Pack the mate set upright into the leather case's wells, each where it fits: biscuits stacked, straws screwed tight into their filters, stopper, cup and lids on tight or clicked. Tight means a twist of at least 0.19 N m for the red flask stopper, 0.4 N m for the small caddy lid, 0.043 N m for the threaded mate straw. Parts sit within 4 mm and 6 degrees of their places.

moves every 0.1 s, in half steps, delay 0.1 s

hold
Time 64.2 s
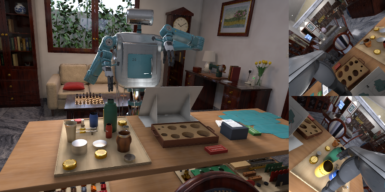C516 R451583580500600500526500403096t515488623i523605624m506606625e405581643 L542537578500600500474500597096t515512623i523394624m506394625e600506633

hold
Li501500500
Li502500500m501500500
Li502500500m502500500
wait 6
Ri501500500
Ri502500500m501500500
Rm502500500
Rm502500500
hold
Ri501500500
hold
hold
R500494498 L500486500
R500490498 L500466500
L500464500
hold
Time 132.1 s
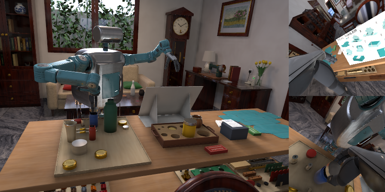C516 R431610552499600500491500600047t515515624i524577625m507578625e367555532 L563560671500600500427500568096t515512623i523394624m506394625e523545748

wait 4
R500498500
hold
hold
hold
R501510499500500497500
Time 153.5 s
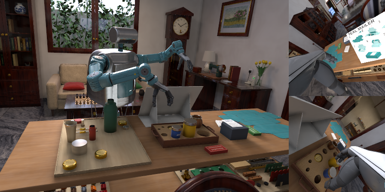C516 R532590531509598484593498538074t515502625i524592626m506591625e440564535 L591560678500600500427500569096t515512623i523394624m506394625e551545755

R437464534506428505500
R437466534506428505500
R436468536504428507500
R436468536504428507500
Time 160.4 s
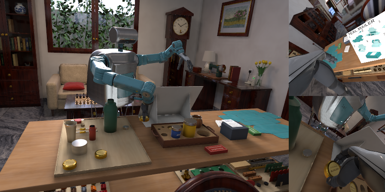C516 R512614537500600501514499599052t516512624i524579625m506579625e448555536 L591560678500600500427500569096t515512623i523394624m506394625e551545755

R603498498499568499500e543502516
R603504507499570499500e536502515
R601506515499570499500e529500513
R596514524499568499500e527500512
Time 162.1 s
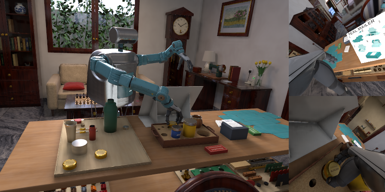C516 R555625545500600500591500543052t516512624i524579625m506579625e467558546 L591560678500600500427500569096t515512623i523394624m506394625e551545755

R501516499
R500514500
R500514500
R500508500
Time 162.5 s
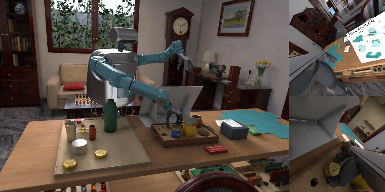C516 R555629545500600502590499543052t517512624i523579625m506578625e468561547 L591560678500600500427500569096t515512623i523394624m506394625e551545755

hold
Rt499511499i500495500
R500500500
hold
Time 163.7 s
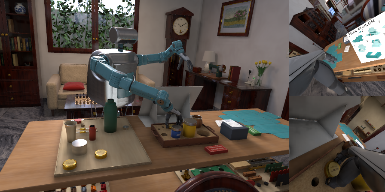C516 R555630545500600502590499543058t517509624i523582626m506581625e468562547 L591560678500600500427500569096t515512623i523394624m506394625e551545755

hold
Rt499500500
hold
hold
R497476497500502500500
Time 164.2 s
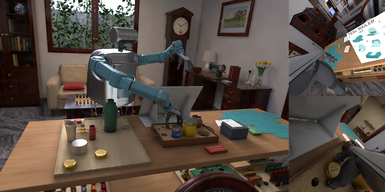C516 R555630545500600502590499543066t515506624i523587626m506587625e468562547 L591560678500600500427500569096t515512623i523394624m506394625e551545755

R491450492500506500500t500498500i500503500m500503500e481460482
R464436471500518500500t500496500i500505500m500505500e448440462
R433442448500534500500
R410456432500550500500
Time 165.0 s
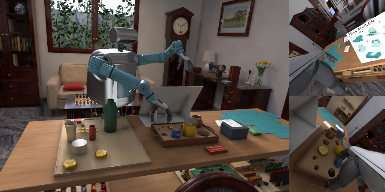C516 R530614525501600501600499492075t515502624i523592626m506592625e441542535 L591560678500600500427500569096t515512623i523394624m506394625e551545755

R399490421501566501500e408508493
R399494421499566501500e414518498
R400496419499568501500
R400496419500568500500
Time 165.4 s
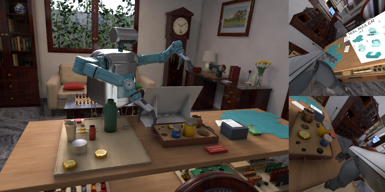C516 R509612509501600500585499447075t515502624i523592626m506592625e421543533 L591560678500600500427500569096t515512623i523394624m506394625e551545755

R399502421500566500500
R399506421500566503500
R399508421500566503500
R400512422499566501500
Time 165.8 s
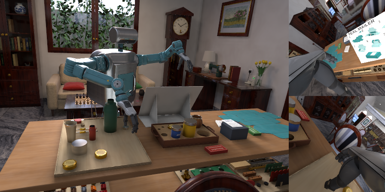C516 R488612492501600501550500414075t515502624i523592626m506592625e408546535 L591560678500600500427500569096t515512623i523394624m506394625e551545755

R403516425499564501500e483500503
R412520430499558501500
R423522439499550501500
R435530450501538501500
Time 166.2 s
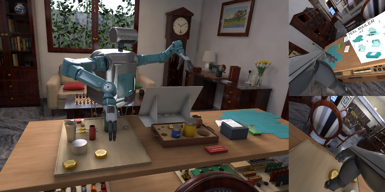C516 R468616477501600500509500400075t515502624i523592626m506592625e404547536 L591560678500600500427500569096t515512623i523394624m506394625e551545755

R449532460500528500500
R468536473499516501500
R483538486
R494524495
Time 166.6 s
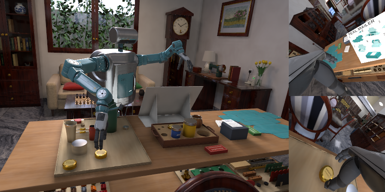C516 R459623469500600500491500400075t515502624i523592626m506592625e405549535 L591560678500600500427500569096t515512623i523394624m506394625e551545755

R497510497500500500500
hold
hold
R501498501
hold
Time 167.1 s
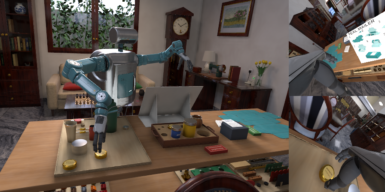C516 R458625469500600500491500400075t515502624i523592626m506592625e406549535 L591560678500600500427500569096t515512623i523394624m506394625e551545755

hold
hold
R500518500
R500534500t500503500i500498500m500497500
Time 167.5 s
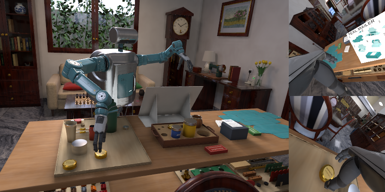C516 R459625469500600500491500400075t515502624i523592626m506592625e406549535 L591560678500600500427500569096t515512623i523394624m506394625e551545755

R500538500t500504500i500496500m500495500
R500532500t500504500
R499526499i501500500m500499500
R500522500t500507500i500498500m500498500
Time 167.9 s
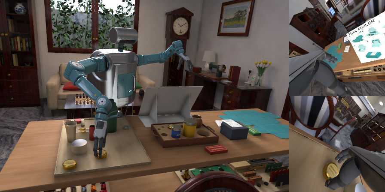C516 R459632469500600500491500400067t515506624i523589626m506587625e408551534 L591560678500600500427500569096t515512623i523394624m506394625e551545755

R500518500t500501500i501500500m500499500
R500514500t500504500i500497500m500497500
R500510500t500497500i500499500m500501500
R500504500m500501500
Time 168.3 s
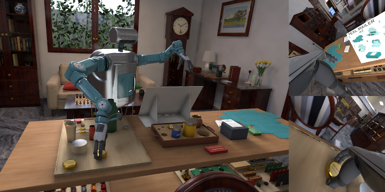C516 R459636469500600500491500400062t515510624i524587626m506586625e410552534 L591560678500600500427500569096t515512623i523394624m506394625e551545755

R500500500
Rt500503500i500498500m500497500
Rt500505500i500496500m500495500
Ri500496500m500495500
Rt500504500i500495500m500495500
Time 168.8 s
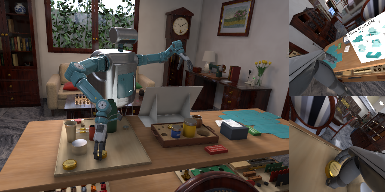C516 R459636469500600500491500400060t515510624i524585626m506584625e410553534 L591560678500600500427500569096t515512623i523394624m506394625e551545755

Rt500504500i500495500m500495500
Rt500499500i500495500m501500500
Ri500500499m500499500
Rt500505500i500499500m500498500
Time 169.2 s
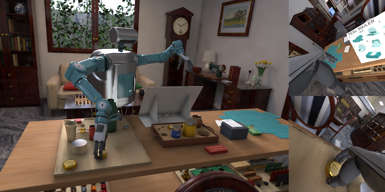C516 R459636469500600500491500400055t515511625i524580626m506581626e410553534 L591560678500600500427500569096t515512623i523394624m506394625e551545755

Rt500510499i500498500m500495499
Rt500512499i499495500m500495499
hold
Rt500511499i499493499m500493498
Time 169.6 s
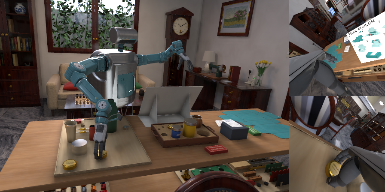C516 R459636469500600500491500400053t515513624i524580625m507581626e410553534 L591560678500600500427500569096t515512623i523394624m506394625e551545755

hold
Rt501511499m500493499
Ri500495500m500494499
hold
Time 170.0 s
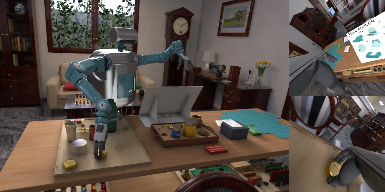C516 R459636469500600500491500400051t515513624i523579625m507580625e410553534 L591560678500600500427500569096t515512623i523394624m506394625e551545755

R501486501
R506464505
R526446519500492500500
R555440541500478500500
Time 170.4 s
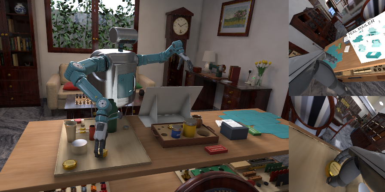C516 R459633469500600500491500400051t515513624i524579626m507580625e409552534 L591560678500600500427500569096t515512623i523394624m506394625e551545755

R580444561500464500500
R591452572500456500500
R596462576500452500500
R598470576500450500500
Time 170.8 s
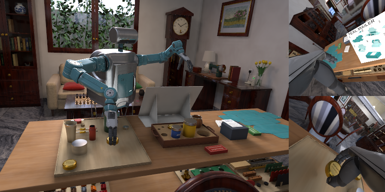C516 R473621481500600500514500401051t515513624i524579626m507580625e407549535 L591560678500600500427500569096t515512623i523394624m506394625e551545755

R601474576501450501500e534486493
R600478578503452500500e542482493
R600480578501452499500e551486493
R601484579501452499500e558486494
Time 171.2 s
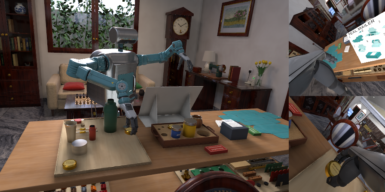C516 R494616497500600500547500412051t515513624i524579626m507580625e413547533 L591560678500600500427500569096t515512623i523394624m506394625e551545755

R601488579500452500500e564486497
R601488579500452500500
R600492578501450499500
R601496579501450499500
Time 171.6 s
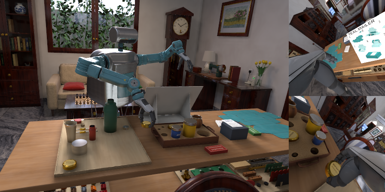C516 R515613513500600500575500433051t515513624i524579626m507580625e426544533 L591560678500600500427500569096t515512623i523394624m506394625e550545755

R600500578500452500500e581498510
R600502578500452500500e588496517
R593506571501454499500e583506520
R584508565501460499500e571512523
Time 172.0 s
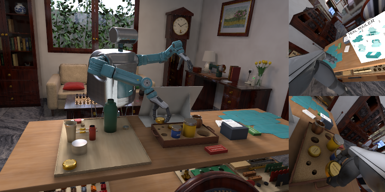C516 R536613530499600500593501464051t515513624i524579626m507580625e444543535 L591561678500600500427500569096t515512623i523394624m506394625e551545755

R570518555501468499500e570518525
R561524546499476499500
R545530534499484499500
R526536522
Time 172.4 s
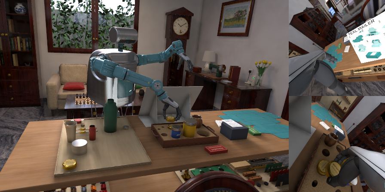C516 R551616542500600500599500487051t515513624i524579626m507580625e458547540 L591560678500600500427500569096t515512623i523394624m506394625e551545755

R512530508501498499500
R503516503
hold
R500500500
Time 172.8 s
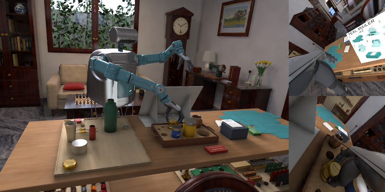C516 R555622545500600501600500491051t515513624i524579626m507580625e462551543 L591560678500600500427500569096t515512623i523394624m506394625e551545755

hold
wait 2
R500510500501500499500
R500520500503500497500
R499522499503500497500
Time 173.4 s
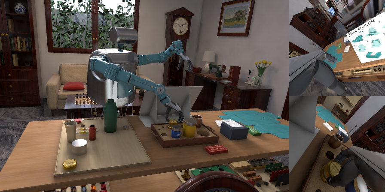C516 R555622545500600501600500491051t515513624i524579626m507580625e462551543 L591560678500600500427500569096t515512623i523394624m506394625e551545755

R500516500
R500510500
hold
hold
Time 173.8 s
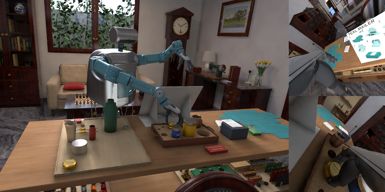C516 R555626545502600502600498491051t515513624i524579626m507580625e462554543 L591560678500600500427500569096t515512623i523394624m506394625e551545755

hold
hold
hold
R500502500
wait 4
Rt501506500i500497500m500497500
Rt499500500i500499500m500499500
Rt500499500i500501500m500501500
Rt500499500i500502500m500502500
Rt500498500i500503500m500502500
Rt500498500i500503500m500503500
Rt500495500i500506500m500505500
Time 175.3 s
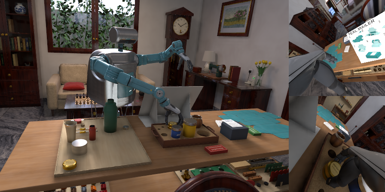C516 R555626545502600502600499491056t515510624i524581626m507582625e462554543 L591560678500600500427500569096t515512623i523394624m506394625e551545755

Rt500496500
Rt500498500
hold
hold
hold
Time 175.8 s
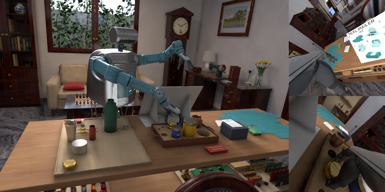C516 R555626545502600502600498491065t515506624i524587626m507587625e462554543 L591560678500600500427500569096t515512623i523394624m506394625e551545755

hold
R500480500
R500458500
R500436500
R499426501e491458495
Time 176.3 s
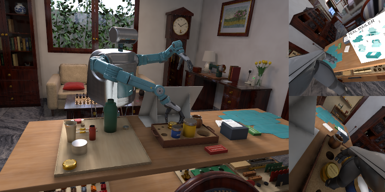C516 R555621545502600502600498491065t515506624i524587626m507587625e461552542 L591560678500600500427500569096t515512623i523394624m506394625e551545755

R500420500e493458496
R500426500e491464497
R500440500e493474499
R501456501e499478501
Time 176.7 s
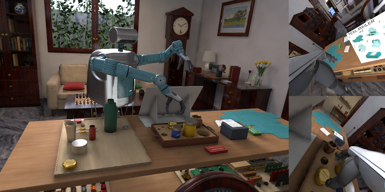C516 R555605545502600502600498491065t515506624i524587626m507587625e459544541 L591560678500600500427500569096t515512623i523394624m506394625e551545755

R500476500
hold
hold
hold
B497496500
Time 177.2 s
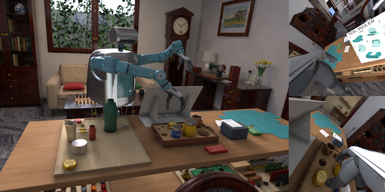C516 R555601545502600502600498491065t515506624i524587626m507587625e459541541 L591560678500600500427500569096t515512623i523394624m506394625e551545755

B490488500
B484480500
B483479500
R499500499 B489486500
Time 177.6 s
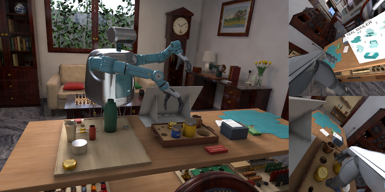C516 R550601543501600502600499491065t515506624i524587626m507587625e453541539 L586560677500600500427500569096t515512623i523394624m506394625e545545754

hold
hold
hold
hold
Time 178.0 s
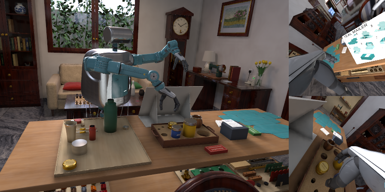C516 R545601542502600502600499491065t515506624i524587626m507587625e449541538 L581560675500600500427500568096t515512623i523394624m506394625e541545752

hold
hold
R480502484500504500500
R455502463500508500500t500497500i500503500m500503500
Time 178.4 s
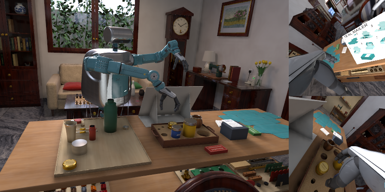C516 R545601542502600502600499491065t515506624i524587626m507587625e448541537 L581560675500600500427500569096t515512623i523394624m506394625e541545752

R427504440500520500500t500495500i500505500m500505500
R410506426500532500500t500496500
R400506419500540500500e407490476
R397508417500546503500e406492483
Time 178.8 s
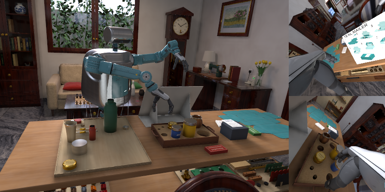C516 R532602531502600502597498477073t515503624i524591626m507591625e436541533 L581560675500600500427500569096t515512623i523394624m506394625e541545752

R396508415500548503500e415498488
R396510415500548503500
R397508417499548501500
R396510415499548501500
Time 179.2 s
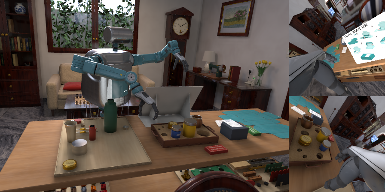C516 R511603513502600501584499446074t515502624i524592626m507592625e417540530 L581560675500600500427500569096t515512623i523394624m506394625e541545752

R396510415499548501500
R397512417500548503500e438510507
R397514417500548503500e448508509
R398514415500548500500e456510508
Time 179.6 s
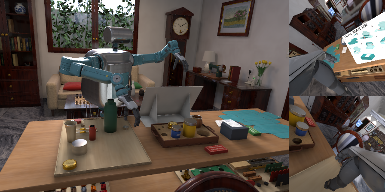C516 R489606495502600500561499421074t515502624i524592626m507592625e403544531 L581560675500600500427500569096t515512623i523394624m506394625e541545752

R397514414499548501500e462512508
R396516415500548503500e471510508
R397518417500546503500e478510506
R397520417499548501500e490508502
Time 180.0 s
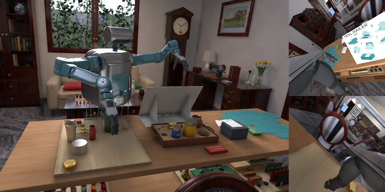C516 R467609477501600500530500405074t515502624i524592626m507592625e394546532 L581560675500600500427500569096t515512623i523394624m506394625e541545752

R400522417499548501500
R403524419500546500500
R412528428500542500500
R422530434499536501500
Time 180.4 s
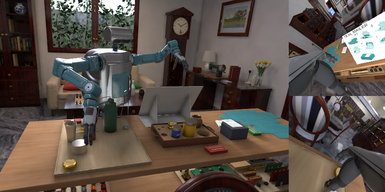C516 R446613460501600500497500400074t515502624i524592626m507592625e393548533 L581560675500600500427500569096t515512623i523394624m506394625e541545752

R436532445499526501500
R448534456499518501500
R465536470499510501500
R480536484
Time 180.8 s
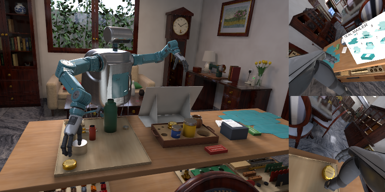C516 R432620448500600501476501403074t515502624i524592626m507592625e399550531 L581560675500600500427500569096t515512623i523394624m506394625e541545752

R493524493
R499510499
hold
R500500500
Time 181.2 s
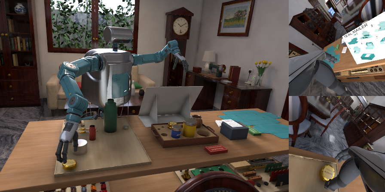C516 R429625446500600500475500403074t515502624i524592626m507592625e402553531 L581560675500600500427500569096t515512623i523394624m506394625e541545752

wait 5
R503500500
hold
hold
hold
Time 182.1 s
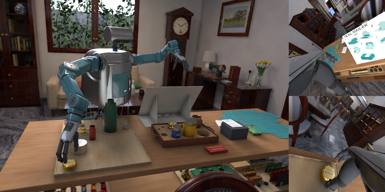C516 R430625446500600500475500403074t515502624i524592626m507592625e402553531 L581560675500600500427500569096t515512623i523394624m506394625e541545752

R499516499
R499532499t500503500i500498500m500497500
R500538500t500505500i500496500m500495500e520510497
R503532500t500504500
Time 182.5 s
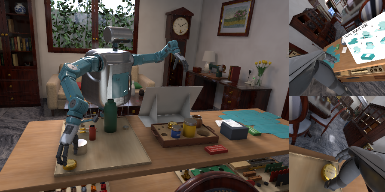C516 R430629446500600500475500403072t515503624i524591626m507590625e403554530 L581560675500600500427500569096t515512623i523394624m506394625e541545752

R501524499i499500500m500499500
R500522500t500506500i499498500m500497500
R500518500t500501500i500501500m500499500
R499516501t500504500i500498500m500497500
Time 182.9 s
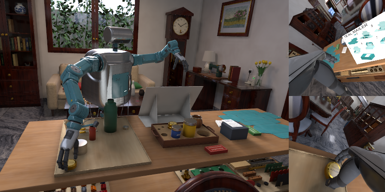C516 R430634446500600500475500403063t515509624i523588626m507586625e407556530 L581560675500600500427500569096t515512623i523394624m506394625e541545752

Rt500498500m500501500
hold
hold
Rt500504500i500496500m500495500
hold
